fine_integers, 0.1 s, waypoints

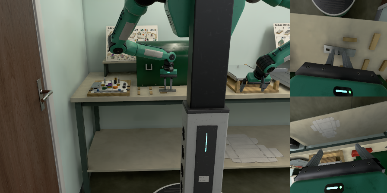R 200 -343 94, 59 0 -81, 0 100 0, 110. L 490 96 27, 0 1 -100, 10 100 1, 25. Base. Camera -1178 272 532, 95 -1 -32, -2 -100 -1
20005,-34296,9360,-9,25127,-19,11000,49041,9553,2698,-1530,-31329,-109,2547,0,0,0

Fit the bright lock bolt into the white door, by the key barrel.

20011,-34304,9368,-14,25126,-33,11000,49017,9536,2279,-1318,-31346,-112,2547,1,-14,-3
